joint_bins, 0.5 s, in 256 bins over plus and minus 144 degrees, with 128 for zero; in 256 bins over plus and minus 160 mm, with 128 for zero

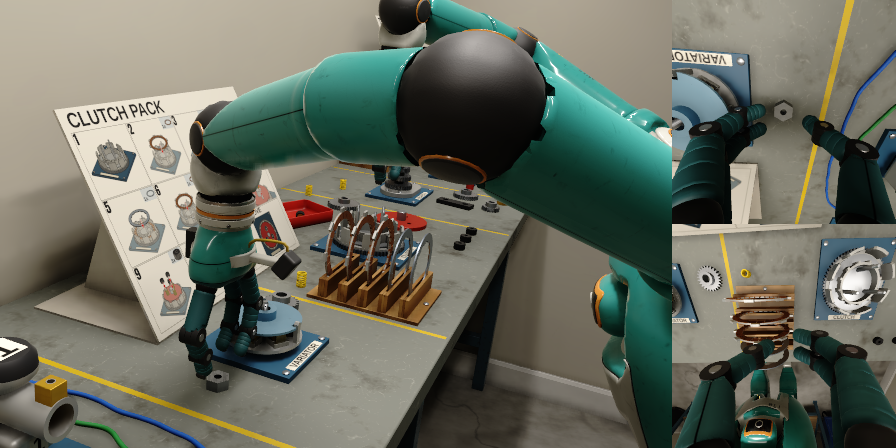R joints 140 62 -80 96 115 -98 159, 497 -117 184, 0 0 -100, -4 -100 0, 20, tips 0 -19 145, 12 18 146, -12 18 147. L joints 143 72 -118 91 -64 72 124, 568 265 44, 0 -1 -100, 6 100 -1, 40, tips 0 29 146, 12 -28 147, -12 -27 146. Torso joints 342. Base. Camera 277 854 406, 27 -91 -30, -95 -31 10

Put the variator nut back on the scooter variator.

128 128 128 128 128 128 128 40 128 128 128 128 128 128 128 128 128 126 128 128 128 127 126 128 59 128 122 126 128 133 127 128 132 127 128 128 128 128
